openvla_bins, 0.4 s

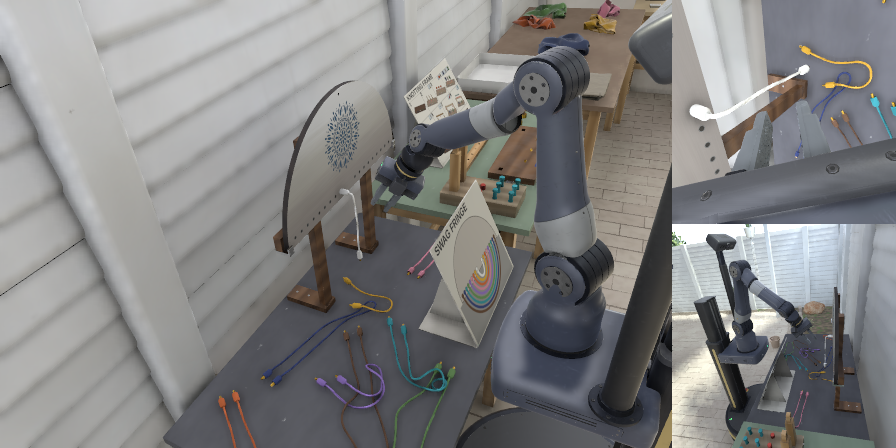R 116 -53 1320, -42 61 68, 88 46 13, 27. Base. Camera 1040, -10 -81 -57

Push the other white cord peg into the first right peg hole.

135 141 140 103 158 171 62 128 128 128
